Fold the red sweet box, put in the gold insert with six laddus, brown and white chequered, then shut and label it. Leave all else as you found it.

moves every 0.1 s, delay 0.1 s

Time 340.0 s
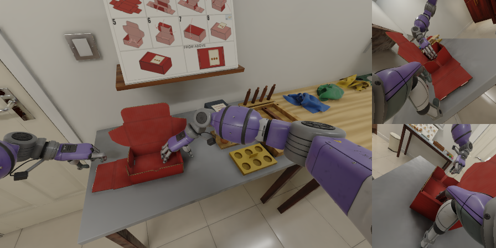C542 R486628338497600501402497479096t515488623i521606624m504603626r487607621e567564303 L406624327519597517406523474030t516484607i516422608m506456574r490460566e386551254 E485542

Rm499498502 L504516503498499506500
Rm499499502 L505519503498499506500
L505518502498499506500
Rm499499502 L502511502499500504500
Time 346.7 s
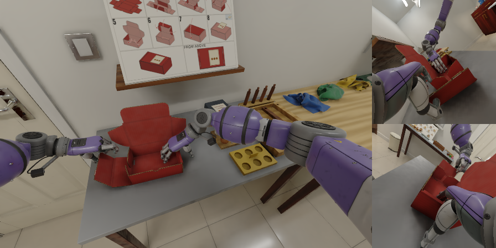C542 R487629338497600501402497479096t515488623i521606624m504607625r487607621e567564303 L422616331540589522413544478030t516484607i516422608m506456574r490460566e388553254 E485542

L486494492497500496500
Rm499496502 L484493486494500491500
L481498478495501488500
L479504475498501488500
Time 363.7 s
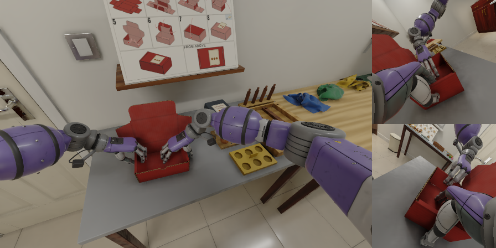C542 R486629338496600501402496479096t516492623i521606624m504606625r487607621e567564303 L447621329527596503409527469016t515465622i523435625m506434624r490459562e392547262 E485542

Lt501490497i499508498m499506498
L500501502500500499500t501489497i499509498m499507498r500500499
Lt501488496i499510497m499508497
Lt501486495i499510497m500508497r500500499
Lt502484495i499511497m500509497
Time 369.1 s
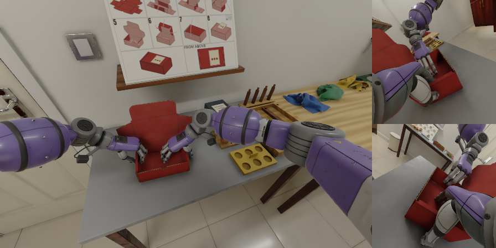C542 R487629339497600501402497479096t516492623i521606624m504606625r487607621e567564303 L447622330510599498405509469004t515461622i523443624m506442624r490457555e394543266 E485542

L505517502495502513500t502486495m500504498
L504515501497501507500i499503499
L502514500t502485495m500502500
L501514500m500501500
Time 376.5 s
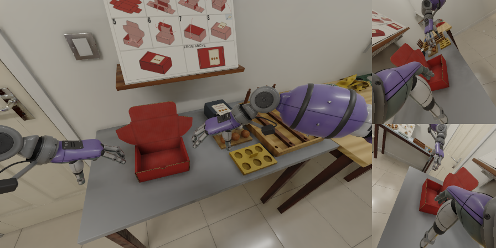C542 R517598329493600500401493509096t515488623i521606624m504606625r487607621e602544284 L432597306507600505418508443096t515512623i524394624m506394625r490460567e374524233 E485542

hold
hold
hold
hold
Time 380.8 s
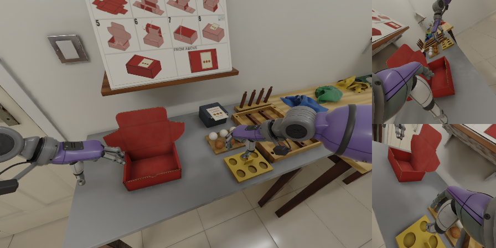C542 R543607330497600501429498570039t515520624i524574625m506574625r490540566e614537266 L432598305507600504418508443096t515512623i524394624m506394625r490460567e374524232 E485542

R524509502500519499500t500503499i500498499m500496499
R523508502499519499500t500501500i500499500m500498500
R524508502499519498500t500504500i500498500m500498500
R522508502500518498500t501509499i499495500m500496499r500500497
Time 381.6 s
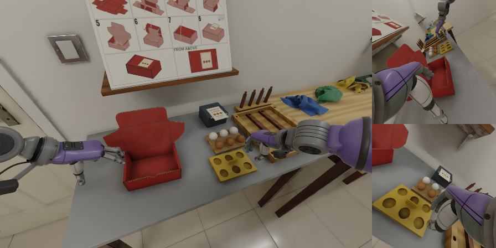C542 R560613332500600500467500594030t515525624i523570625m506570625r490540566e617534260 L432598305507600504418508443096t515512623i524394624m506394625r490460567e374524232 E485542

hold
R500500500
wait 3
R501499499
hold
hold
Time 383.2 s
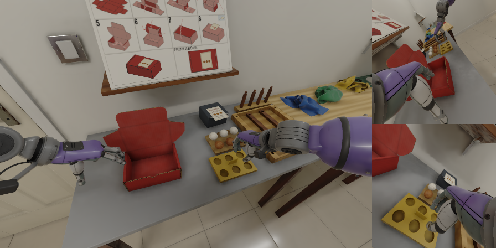C542 R547613331500600500469500595033t515523624i524570625m506571625r490540566e613540267 L432598305507600504418508443096t515512623i524394624m506394625r490460567e374524232 E485542

hold
R500500500
hold
hold
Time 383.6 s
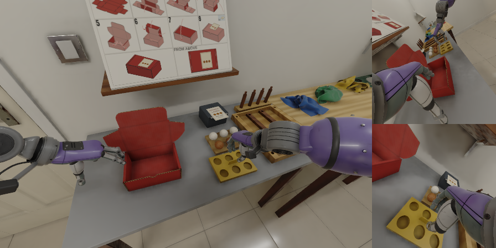C542 R543613331500600500469500595033t515523624i524570625m506571625r490540566e612542270 L432598305507600504418508443096t515512623i524394624m506394625r490460567e374524232 E485542

hold
R500513499500501500500t500505500i500496500m500495500
R499524499e496507506
R499523499t500505500i500496500m500495500e496506506
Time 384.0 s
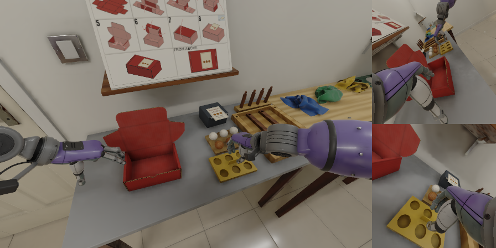C542 R543617331500600500470500595029t515525624i524569625m506569625r490540566e612543270 L432598305507600504418508443096t515512623i524394624m506394625r490460567e374524232 E485542

R500516500t500504500i500496500m500495500
R500511499t500503500i500496500m500495500
R500506500t500504500i500496500m500495500
Ri500496500m500495500
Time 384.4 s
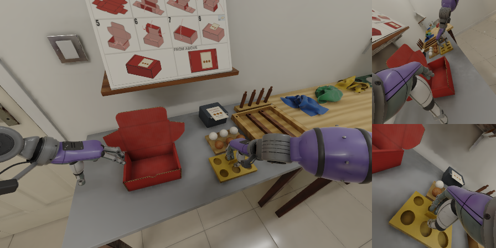C542 R543623331500600500470500595018t515530624i524564625m506562625r490540566e610545272 L432598305507600504418508443096t515512623i524394624m506394625r490460567e374524232 E485542

R500501500t500504500i500496500m500495500
Rt500504500i500495500m500495500
Rt500504500i500495500m500495500
Rt500504500i500495500m500495500
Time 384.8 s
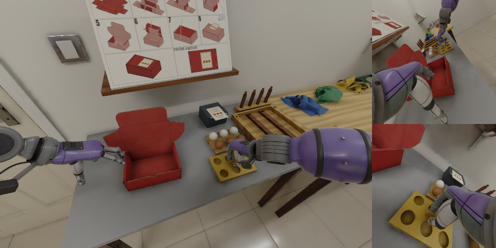C542 R543624331500600500470500595008t515534624i524558625m506556625r490540566e610545272 L432598305507600504418508443096t515512623i524394624m506394625r490460567e374524232 E485542

Rt500504500i500495500m500495500
Rt500504500i500495500
Rt500501500i500498500m500499499
Rt501508497i499497498m500496497r500500499
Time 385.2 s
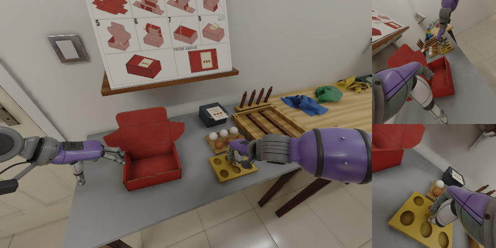C542 R543624331500600500470500595001t515537625i524553626m506553626r490540566e610545272 L432598305507600504418508443096t515512623i524394624m506394625r490460567e374524232 E485542

Rt502517493i498494496m500492495r500500497
R500499500t502522490i498491495m499489494
R500494500t502520492r500500497
R500487499i498490496r500500497
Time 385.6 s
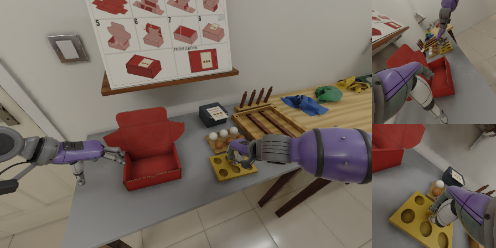C542 R543623331500600500470500595000t516540623i524553624m506552625r490540564e610545272 L432598305507600504418508443096t515512623i524394624m506394625r490460567e374524232 E485542

R497475495500501500500
R492465491r500500497
R478469492
R464479496r500501497
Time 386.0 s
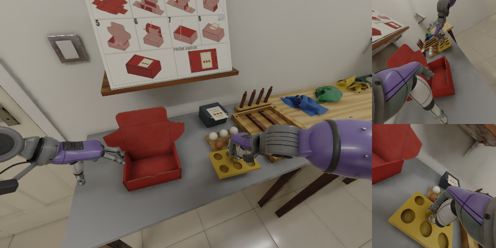C542 R540612328500600500471500596000t516539624i524553625m505551625r490540560e612542270 L432598305507600504418508443096t515512623i524394624m506394625r490460567e374524232 E485542

R456484498
R456485499500501500500e474514533
R455485498r500501498
R456486498500501500500
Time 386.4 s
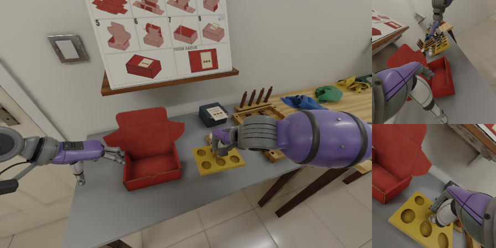C542 R522604327500600500472500596000t516539624i524553625m505551625r490541558e603547282 L432598305507600504418508443096t515512623i524394624m506394625r490460567e375524232 E485542

R455487498
R455489499
R455493499500501500500e457509528
R454497498e454509525
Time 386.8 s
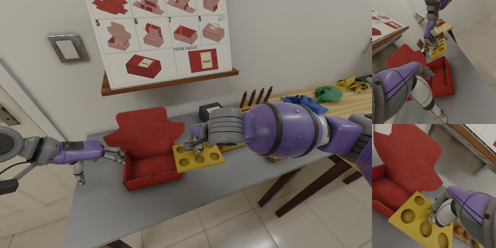C542 R502599327500600500472500596000t516539624i524553625m505551625r490542556e587553295 L432598305507600504418508443096t515512623i524394624m506394625r490460567e374524232 E485542

R454501498e454510520
R454502498e453508517
R454502498500501500500e452506514
R454502499e452506510
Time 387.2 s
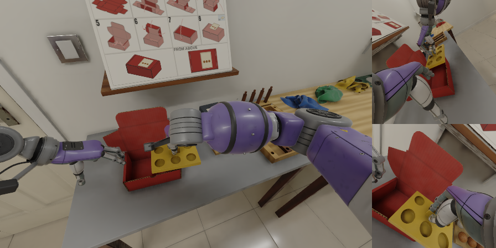C542 R482599326500600499473500596000t516539624i524553625m505551625r490542556e567557305 L432598305507600504418508443096t515512623i524394624m506394625r490460567e374524232 E485542

R454502498t501520492r500501499e453505506
R458502498501501500500e457503503
R473501499
hold
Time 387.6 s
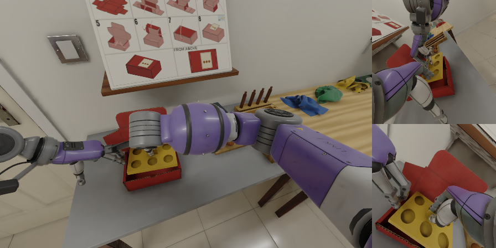C542 R463601325501600500475500597000t515540624i524553625m505552625r490543555e546559308 L432598305507600504418508443096t515512623i524394624m506394625r490460567e375524232 E485542

hold
hold
hold
hold
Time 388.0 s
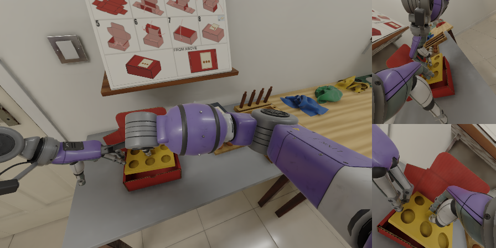C542 R462601325500600500475500597000t515540624i524553625m505552625r490543555e544559308 L432598305507600504418508443096t515512623i524394624m506394625r490460567e374524232 E485542

R499503502503496501500 L490499496
R498508503505493501500 L480497491
R499516502503495501500 L476497489
R500522500 L476497490
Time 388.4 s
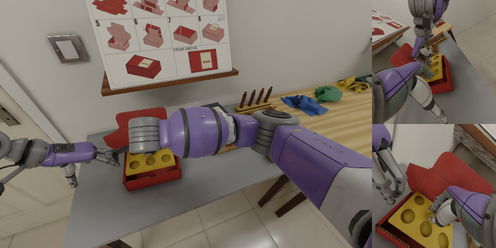C542 R462603326499600504469496595000t515540624i524553625m505552625r490543555e545560308 L427597303507600504418508443096t515512623i524394624m506394625r490460567e373525228 E485542

R500528500 L476498490
R500530500e500512495 L478498491
R500528500e500510496 L486499495
R500524500 L495499498
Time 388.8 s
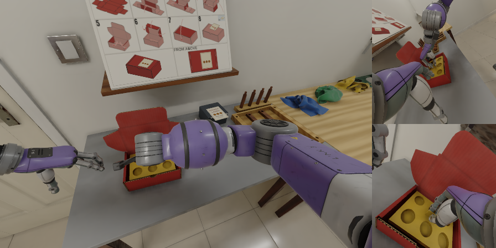C542 R462615327499600504469496595000t515540624i524553625m505552625r490543555e546565306 L417596299507600504418508443096t515512623i524394624m506394625r490460567e372527220 E485542

R500517500
R500512500
R500508500
R500504500501500500500
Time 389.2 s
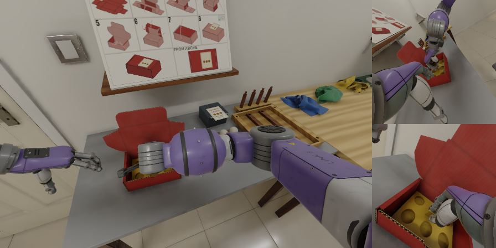C542 R462622326499600504469495595000t515540624i524553625m505552625r490543555e546568304 L417596299507600504418508443096t515512623i524394624m506394625r490460567e372528218 E485542

hold
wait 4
L499500500
hold
hold
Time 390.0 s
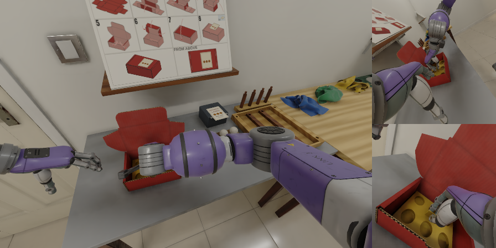C542 R462623326499600505469495595000t515540624i524553625m505552625r490543555e546569304 L416596299507600504418508443096t515512623i524394624m506394625r490460567e372528219 E485542

hold
Rt500510496i498495498m500495498
Rt500501500i500499500m500499500
Rt500499500i500501500m500501500
Rt500499500i500502500m500502500
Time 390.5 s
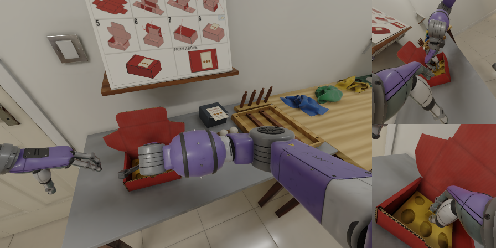C542 R462623327499600505469495595000t515539624i524553625m505552625r490543555e546569304 L416596299507600504418508443096t515512623i524394624m506394625r490460567e372528218 E485542

Rt500499499i500502499m500502499
Rt500498500i500503500m500503500
Rt500491500i500509500m500510500r500498504
Ri500510501m501511501r500497506
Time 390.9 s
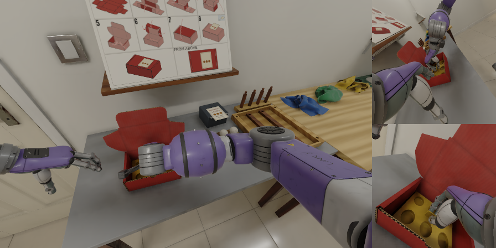C542 R462623327499600505469495595004t515537624i524556624m505555625r490543555e546569304 L416596299507600504418508443096t515512623i524394624m506394625r490460567e372528218 E485542

Rm501508500r500497507
Rr500499506
Rr500500505
hold
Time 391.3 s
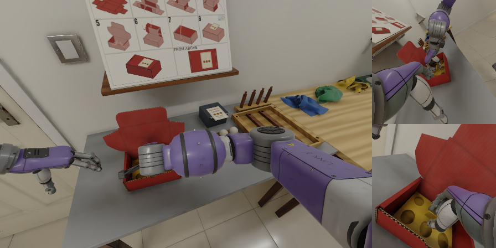C542 R462623327499600505469495595022t515529624i524565625m506565625r490540563e546569304 L416596299507600504418508443096t515512623i524394624m506394625r490460567e372528218 E485542

hold
hold
R500494500
R500482500
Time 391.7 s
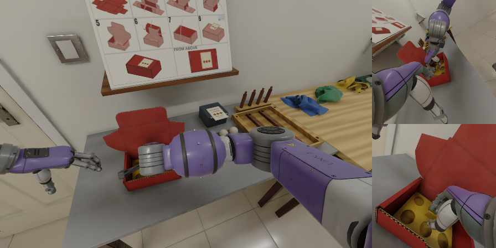C542 R462622326499600505469495595022t515528624i524565625m506565625r490540566e546569304 L416596299507600504418508443096t515512623i524394624m506394625r490460567e372528218 E485542

R500468500e500484508
R500457500e500478510
R500462500
R500481500
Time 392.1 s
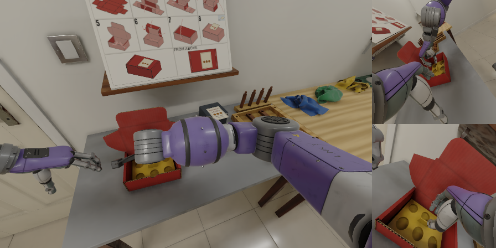C542 R462608327498600506469494595022t515528624i524565625m506565625r490540566e546563307 L416596299507600504418508443096t515512623i524394624m506394625r490460567e372528219 E485542

L500500500
hold
hold
R520497501499493500500t500494500i500506500m500506500
R542495502499487499500t500488500i500512500m500512500
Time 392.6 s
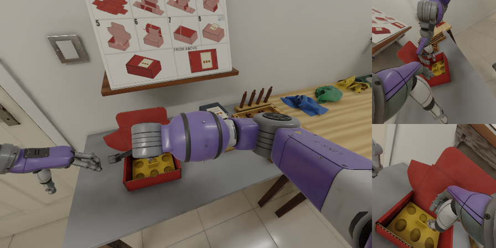C542 R463605326499600505467495594023t515528624i524566625m506565625r490540566e546561307 L416596299507600504418508443096t515512623i524394624m506394625r490460567e372528219 E485542

R552494502499485499500t500484500i500516500m500516500e564485492
R550495501499484500500t500484500i500516500m500516500e562482487
R549495502499484500500e561481481
R550496503499484499500e558480475
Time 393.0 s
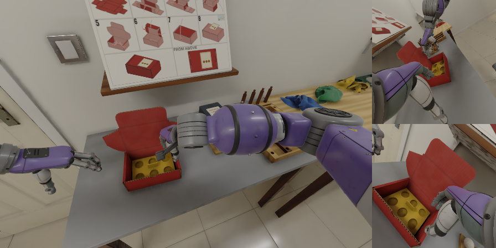C542 R484603327498600504446496584059t515510624i524584625m506584625r490540566e571556304 L416596299507600504418508443096t515512623i524394624m506394625r490460567e371527218 E485542

R547497510499484499500
R546501518498483499500
R539506528498483499500
R532509536499484499500
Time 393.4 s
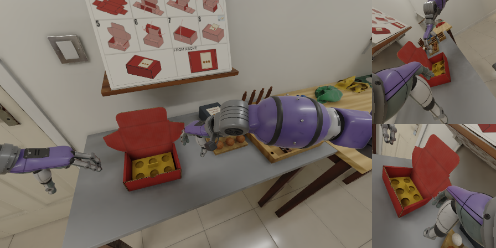C542 R504603333499600502427498568065t515507624i524587625m506587625r490540566e592548293 L416596299507600504418508443096t515512623i524394624m506394625r490460567e371528219 E485542

R529511541499484500500
R527510542500484500500
R528511541500484499500
R527511540500484499500
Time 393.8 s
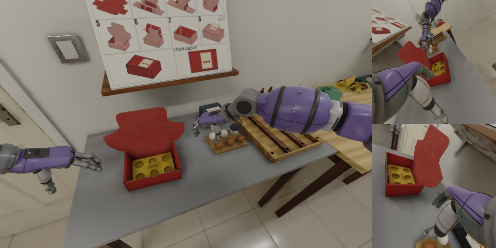C542 R517607350499600501413499549065t515507624i524587625m506587625r490540566e595545292 L416596299507600504418508443096t515512623i524394624m506394625r490460567e371528219 E485542

R527511540499484499500
R525511538500485499500
R516507524500490500500
hold
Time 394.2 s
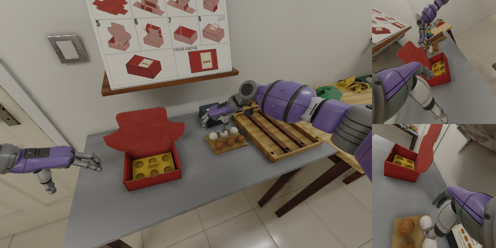C542 R528612366499600499404500528065t515507624i524587625m506587625r490540566e584550298 L416596299507600504418508443096t515512623i524394624m506394625r490460567e372528218 E485542

hold
hold
hold
hold
R499512498t500507500i500495500m500495500
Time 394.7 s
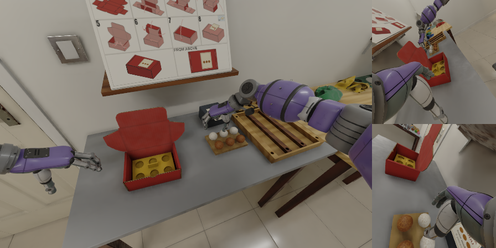C542 R528612367500600499404500527065t515507624i524587625m506587625r490540566e584550299 L416596299507600504418508443096t515512623i524394624m506394625r490460567e372528219 E485542

R497524496501500499500
R497524497t500506500i500495500m500495500
R499517500t500505500i500495500m500495500e497504501
R500511500i500495500m500495500
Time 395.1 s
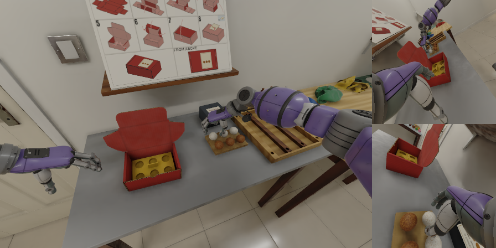C542 R527619366501600500404501528054t515513624i524582625m506582625r490540566e583553298 L416596299507600504418508443096t515512623i524394624m506394625r490460567e372528219 E485542

R500506500t500504500i500495500m500495500
Rt500503500i500495500m500495500
Rt500504500i500495500m500495500
Ri500495500m500495500
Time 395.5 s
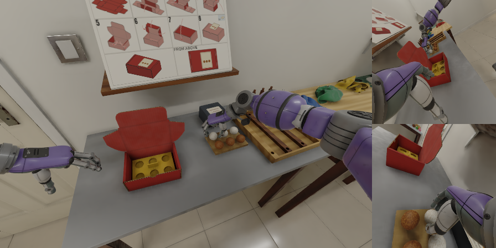C542 R527622366501600500404501528042t515518624i524575625m506575625r490540566e582554299 L416596299507600504418508443096t515512623i524394624m506394625r490460567e372528218 E485542

Rt500503500i500495500m500495500
Rt500503500i500495500m500495500
Rt500504500i500495500m500495500
Rt499500500i500499500m500499500
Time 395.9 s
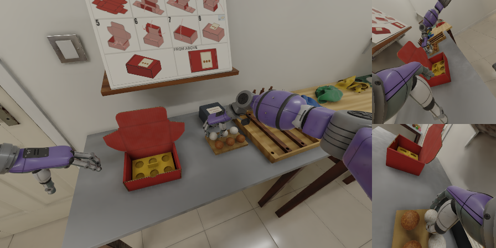C542 R527622366501600500404501528035t515520624i524570626m506570626r490540566e582554299 L416596299507600504418508443096t515512623i524394624m506394625r490460567e372528218 E485542

Rt500505499i499498499m500498499r500500499
Rt501510498i499496499m500496498r500500497
Rt501512498i499495499m500494498
Rr500500497
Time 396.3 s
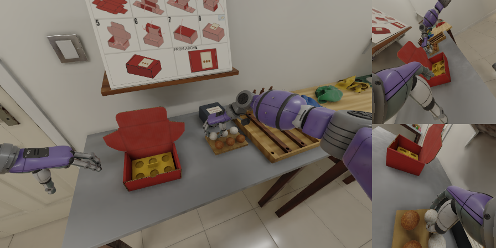C542 R527622366501600500404501528033t515521624i524569625m506570625r490540564e582554299 L416596299507600504418508443096t515512623i524394624m506394625r490460567e372528218 E485542

Rt501511498i499493499m500493498r500500497
R500497499
R498479495r500500497
R495461489499498500500m500494498r500501497
